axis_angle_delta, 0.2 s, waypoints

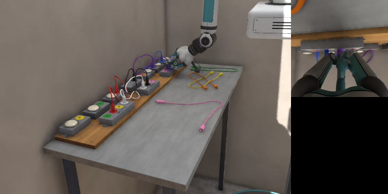R 575 -259 58, 79 -9 -60, 56 50 66, 27, tips 0 21 113, -5 5 131, -6 21 145, 15 -16 88, -19 12 145. Base. Camera 79 1074 473, 41 -83 -38, -91 -42 -5

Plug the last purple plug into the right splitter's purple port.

position: -0.1 0.2 -1.2; rotation: 0.25 0.97 -0.01 1.5; gripper: 1.3; thumb: 0.0 0.5 -0.8; index: -1.0 0.0 -1.0; middle: -0.5 -2.0 -1.0; ring: -0.3 -0.1 0.5; little: 2.0 -0.3 -0.9
base: 0.0 0.0 0.0
